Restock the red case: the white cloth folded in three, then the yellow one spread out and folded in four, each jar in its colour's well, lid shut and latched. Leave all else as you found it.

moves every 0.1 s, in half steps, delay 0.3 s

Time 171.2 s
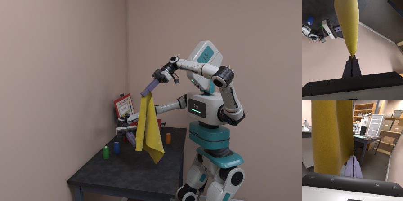C510 R477616534541521411409499458002e496599652 L485548542431565466544500410002e584520513

hold
hold
hold
hold
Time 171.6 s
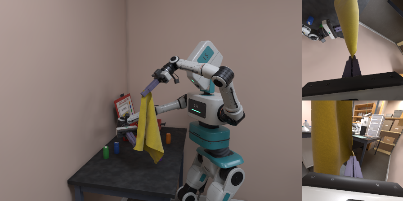C510 R477616534541521411409499458002e496599652 L485548542431565466544500410002e584520513

hold
hold
hold
hold
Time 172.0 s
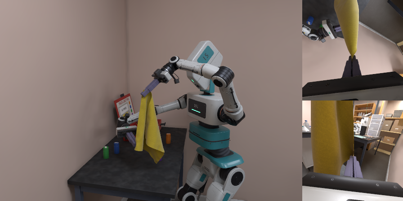C510 R477616534541521411409499458002e497599652 L485548542431565466544500410002e584520513

hold
hold
hold
hold
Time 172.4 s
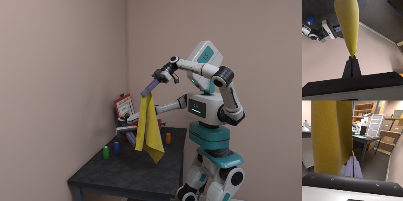C510 R477616534541521411409499458002e497599652 L485548542431565466544500410002e584520513

hold
hold
hold
hold
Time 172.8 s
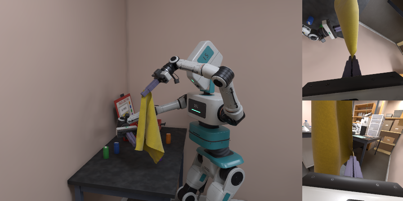C510 R477616534541521411409499458002e496599652 L485548542431565466544500410002e584520513

hold
hold
hold
hold
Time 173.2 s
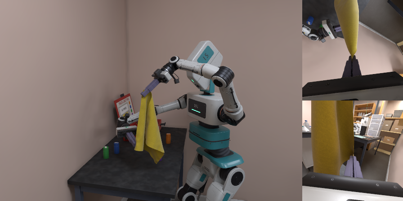C510 R477616534541521411409499458002e496599652 L485548542431565466544500410002e584520513

hold
hold
hold
hold
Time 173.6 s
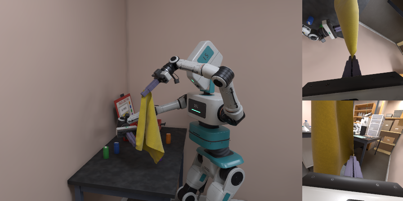C510 R477616534541520411409499458002e496599652 L485548542431565466544500410002e584520513

hold
hold
hold
hold
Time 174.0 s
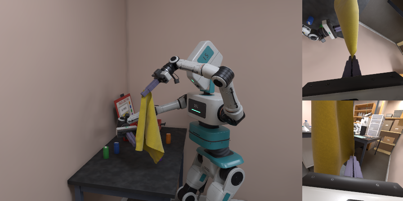C510 R477616534541521411409499458001e497599652 L485548542431565466544500410002e584520513

hold
hold
hold
hold
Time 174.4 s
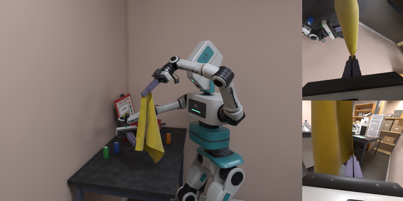C510 R477616534541521411409499458002e497599652 L485548542431565466544500410002e584520513

hold
hold
hold
hold
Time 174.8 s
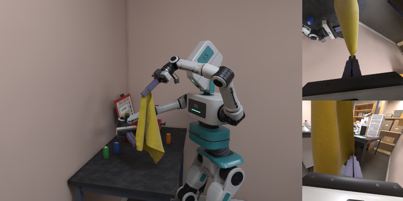C510 R477616534541521411409499458002e497599652 L485548542431565466544500410002e584520513

hold
hold
hold
hold
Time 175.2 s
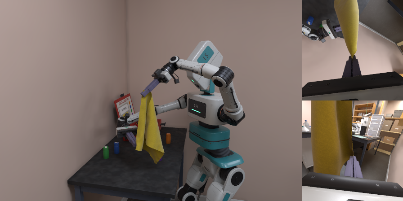C510 R477616534541521411409499458001e497599652 L485548542431565466544500410002e584520513

hold
hold
hold
hold
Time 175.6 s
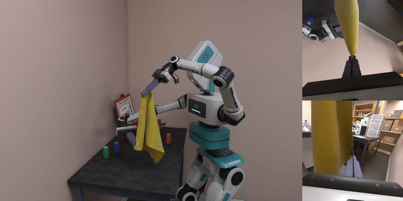C510 R477616534541521411409499458002e497599652 L485548542431565466544500410002e584520513

hold
hold
hold
hold
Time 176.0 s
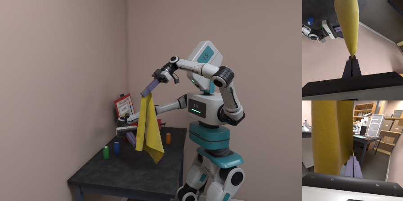C510 R477616534541521411409499458002e496599652 L485548542431565466544500410002e584520513

hold
hold
hold
hold
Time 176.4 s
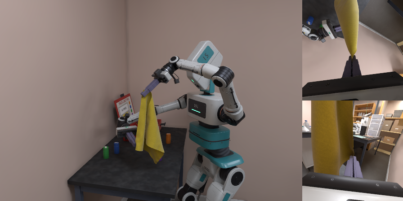C510 R477616534541521411409499458002e496599652 L485548542431565466544500410002e584520513

hold
hold
hold
hold
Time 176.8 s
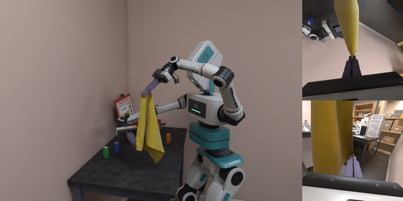C510 R477616534541521411409499458002e496599652 L485548542431565466544500410002e584520513

hold
hold
hold
hold
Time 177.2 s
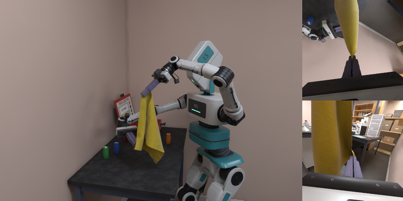C510 R477616534541521411409499458002e496599652 L485548542431565466544500410002e584520513

hold
hold
hold
hold
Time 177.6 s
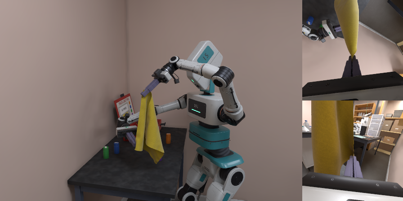C510 R477616534541521411409499458002e496599652 L485548542431565466544500410002e584520513

hold
hold
hold
hold
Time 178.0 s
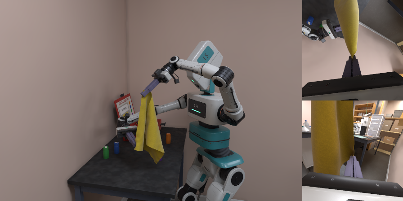C510 R477616534541521411409499458002e497599652 L485548542431565466544500410002e584520513

hold
hold
hold
hold
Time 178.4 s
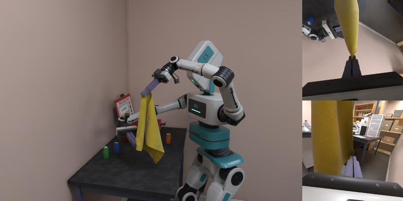C510 R477616534541521411409499458002e496599652 L485548542431565466544500410002e584520513

hold
hold
hold
hold
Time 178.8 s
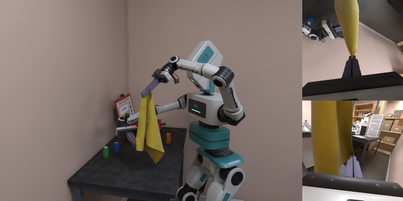C510 R477616534541520411409499458002e496599652 L485548542431565466544500410002e584520513

hold
hold
hold
hold
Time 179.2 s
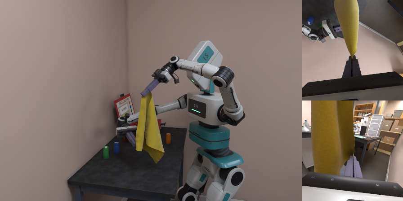C510 R477616534541521411409499458002e496599652 L485548542431565466544500410002e584520513

hold
hold
hold
hold
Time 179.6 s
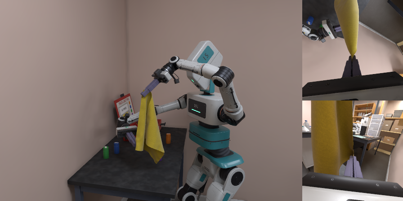C510 R477616534541521411409499458002e496599652 L485548542431565466544500410002e584520513

hold
hold
hold
hold
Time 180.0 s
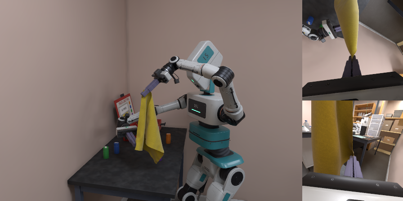C510 R477616534541521411409500458002e496599652 L485548542431565466544500410002e584520513

hold
hold
hold
hold
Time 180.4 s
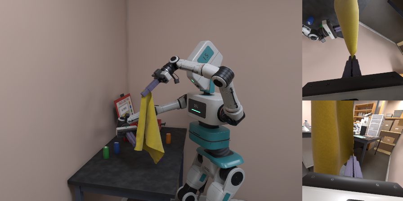C510 R477616534541521411409499458001e496599652 L485548542431565466544500410002e584520513

hold
hold
hold
hold
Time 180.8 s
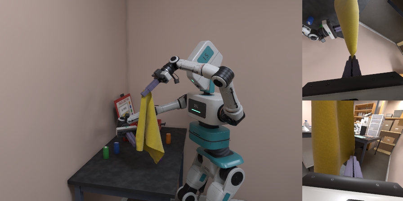C510 R477616534541521411409499458002e496599652 L485548542431565466544500410002e584520513

hold
hold
hold
hold
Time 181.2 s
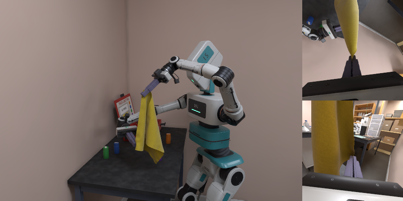C510 R477616534541521411409499458002e496599652 L485548542431565466544500410002e584520513

hold
hold
hold
hold
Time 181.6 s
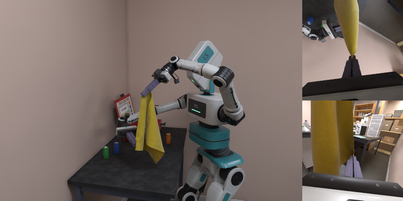C510 R477616534541521411409499458002e497599652 L485548542431565466544500410002e584520513

hold
hold
hold
hold
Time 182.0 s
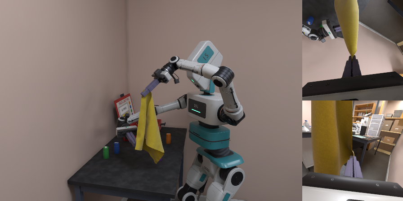C510 R477616534541521411409499458002e496599652 L485548542431565466544500410002e584520513

hold
hold
hold
hold
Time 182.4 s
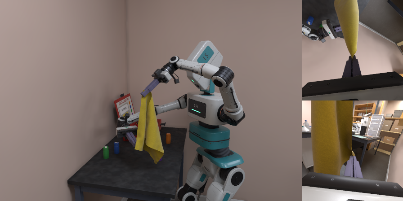C510 R477616534541521411409499458002e496599652 L485548542431565466544500410002e584520513

hold
hold
hold
hold
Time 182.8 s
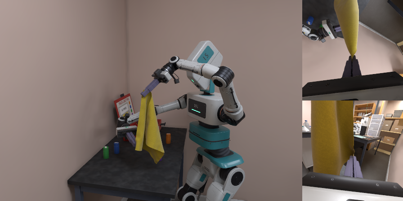C510 R477616534541521411409500458002e497599652 L485548542431565466544500410002e584520513

hold
hold
hold
hold
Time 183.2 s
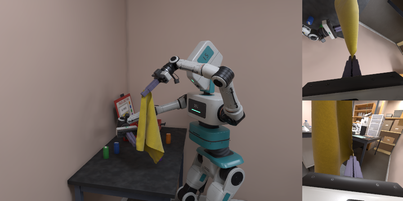C510 R477616534541521411409499458002e496599652 L485548542431565466544500410002e584520513

hold
hold
hold
hold
